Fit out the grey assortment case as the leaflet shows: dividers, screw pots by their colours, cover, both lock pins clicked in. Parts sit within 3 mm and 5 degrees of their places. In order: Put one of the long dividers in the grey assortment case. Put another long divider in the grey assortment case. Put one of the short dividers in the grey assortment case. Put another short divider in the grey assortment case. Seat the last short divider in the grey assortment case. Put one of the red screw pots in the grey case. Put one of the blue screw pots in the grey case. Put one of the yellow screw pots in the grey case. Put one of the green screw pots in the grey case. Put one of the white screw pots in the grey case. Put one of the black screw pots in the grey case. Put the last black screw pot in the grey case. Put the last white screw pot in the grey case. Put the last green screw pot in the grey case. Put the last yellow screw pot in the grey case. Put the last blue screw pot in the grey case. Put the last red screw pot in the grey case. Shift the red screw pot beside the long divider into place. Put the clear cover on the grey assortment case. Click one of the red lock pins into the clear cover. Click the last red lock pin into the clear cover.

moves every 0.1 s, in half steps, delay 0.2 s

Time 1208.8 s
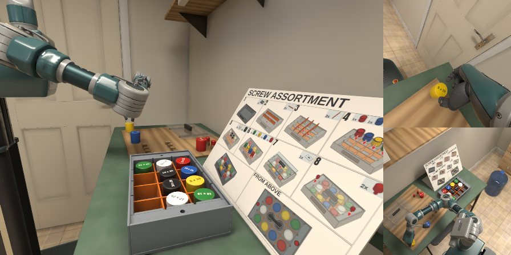C514 R418548491500600500425500567029t515516624i515577625m507543574r490540566l478539559e450515397

hold
R496510500t500496500i500504500
R495522498
R495528498t500497500i500503500
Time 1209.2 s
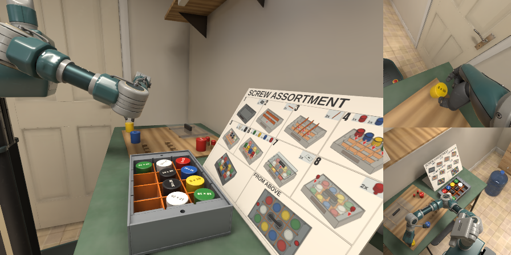C514 R418549491500600500425500567030t515516624i515578625m507543574r490540566l478539559e450515397

R496526500
hold
R498506501
hold
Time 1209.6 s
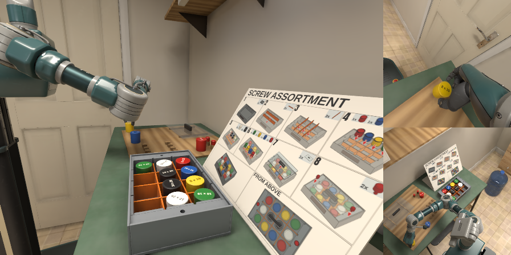C514 R418554491500600500425500567034t515513624i515581625m507543574r490540566l478539559e448518396

hold
Rt500504500i500497500
Rt500506500i500495500
Ri500495500
Rt500504500i500495500
Rt500503500i500495500
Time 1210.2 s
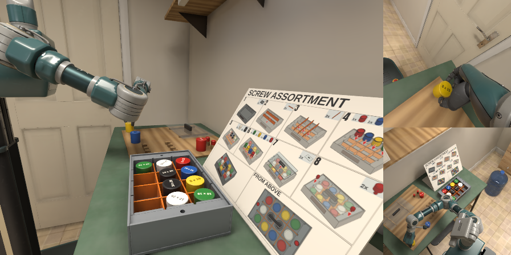C514 R418554491500600500425500567027t515518624i515577625m507543574r490540566l478539559e448518396

Rt500499500i500499500
Rt501503499i501496499
Rt501508499i501491499m500500497r500500497l501501498
R496496502t501512498i501489498
R496474502m500500497r500500497l501501497
R499446498t500512498i501488498m500500497r500500497l501500498
R504422487500502500500m500500497l500500498
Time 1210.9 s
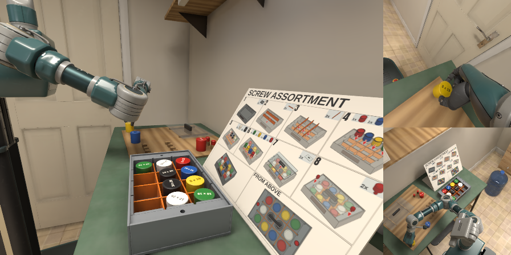C514 R418554491500600500426500567024t515519624i515573625m507543571r490540563l479540558e449517397

R511416468500508500500m500500497r500500497l500500498
R522438437500514500500m500500497l500500498
R532468412500520500500t501512498m500500497r500501497l500501498
R538488398498522501500e496486381
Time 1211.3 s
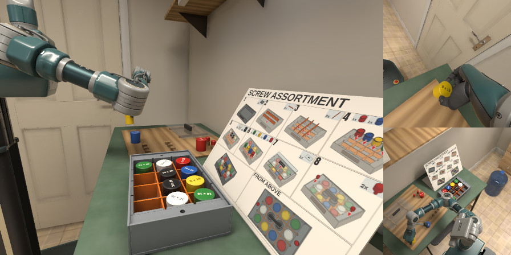C514 R419539486500600501428499569024t515519624i515573625m507543568r490540560l479540555e452511390

R538496398498524501500m500501497r500501498l500501498e487484377
R536500399498524501500e476482378
R537500400500524500500r500501498l500501498
R536498399500522500500
